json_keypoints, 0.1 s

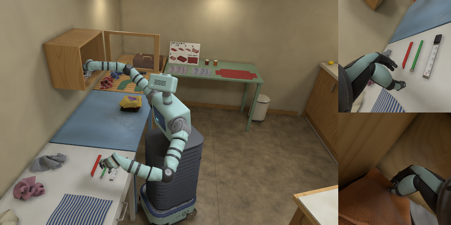R 595 -631 410, 47 -14 -87, 74 -48 47, 4, tips 12 32 105, 18 52 106, 4 47 104. L 547 180 142, 5 -13 -99, -39 91 -14, 42, tips 12 -12 104, 18 -67 105, 4 -67 105. Base. Camera 729 1254 1227, -41 -74 -54, -89 46 5
{"right": {"points": [539.0, -614.5, 514.6, 586.2, -625.2, 404.1, 604.2, -637.0, 415.6], "thumb": [12.2, 32.2, 104.6], "index": [17.7, 51.6, 105.9], "middle": [3.8, 46.7, 104.4]}, "left": {"points": [540.9, 194.9, 261.0, 534.9, 207.9, 137.8, 559.4, 151.2, 146.4], "thumb": [12.5, -11.8, 104.5], "index": [17.8, -66.6, 105.2], "middle": [3.6, -66.9, 105.1]}, "base": [0.0, 0.0, 0.000]}

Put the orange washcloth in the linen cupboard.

{"right": {"points": [539.1, -614.9, 513.8, 588.1, -626.8, 404.5, 602.8, -636.4, 414.0], "thumb": [10.9, 34.4, 103.6], "index": [17.7, 53.5, 105.7], "middle": [3.9, 46.5, 103.1]}, "left": {"points": [540.8, 195.3, 261.0, 534.7, 208.2, 137.8, 559.3, 151.3, 146.5], "thumb": [12.6, -11.5, 104.5], "index": [17.9, -67.3, 105.4], "middle": [3.4, -67.1, 105.0]}}
